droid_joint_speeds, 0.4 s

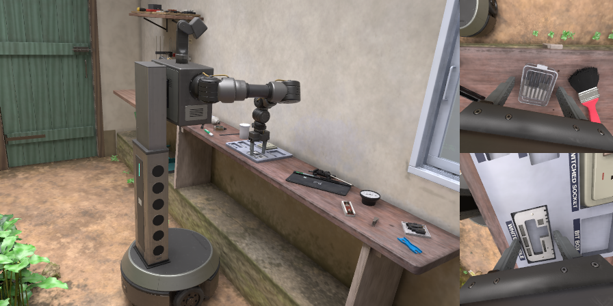R joints 91 22 -113 114 -69 -8 90, 439 -157 837, 0 0 -100, 100 1 0, 68. L joints 95 73 -122 77 -64 8 -97, 421 648 830, 0 0 -100, 22 98 0, 84. Torso joints 730. Base. Camera -750 -1729 1516, 51 79 -33, 85 -52 6

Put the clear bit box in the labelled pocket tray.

[0.00, 0.00, 0.00, 0.00, 0.00, 0.00, 0.00, 0.38, 0.00, 0.00, -0.01, 0.00, 0.01, 0.00, 0.00, 0.49, 0.000, 0.000, 0.000, 0.000]
